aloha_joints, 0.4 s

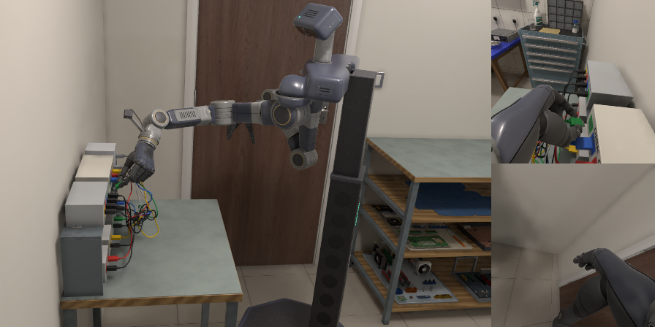R joints 27 5 -3 128 14 -98 -17, 390 -279 134, 0 0 -100, 100 0 0, 96, tips 15 -12 123, 21 106 124, 4 106 125, -13 107 122, -28 104 102. L joints -19 77 86 79 66 51 -74, 504 552 220, 45 50 -74, 74 -67 0, 4, tips 14 -35 124, 15 -62 125, 6 -45 62, -10 -43 56, -22 -42 51. Torso joints 660. Base. Camera -224 1760 834, 26 -90 -36, -95 -30 8
[-0.330, 1.341, 1.493, 1.386, 1.155, 0.890, -1.291, 0.04, 0.014, -0.035, 0.124, 0.015, -0.062, 0.125, 0.006, -0.045, 0.062, -0.010, -0.043, 0.056, -0.022, -0.042, 0.051, 0.470, 0.090, -0.059, 2.239, 0.252, -1.716, -0.292, 1.00, 0.015, -0.012, 0.123, 0.021, 0.106, 0.124, 0.004, 0.106, 0.125, -0.013, 0.107, 0.122, -0.028, 0.104, 0.102, 0.660, 0.000, 0.000, 0.000]

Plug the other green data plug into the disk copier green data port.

[-0.284, 1.328, 1.448, 1.274, 1.089, 1.006, -1.144, 0.00, 0.015, -0.043, 0.121, 0.016, -0.054, 0.123, 0.006, -0.046, 0.062, -0.011, -0.044, 0.055, -0.022, -0.042, 0.051, 0.470, 0.090, -0.059, 2.239, 0.253, -1.716, -0.293, 1.00, 0.015, -0.012, 0.123, 0.021, 0.106, 0.124, 0.004, 0.106, 0.125, -0.013, 0.107, 0.122, -0.028, 0.104, 0.102, 0.660, 0.000, 0.000, 0.000]
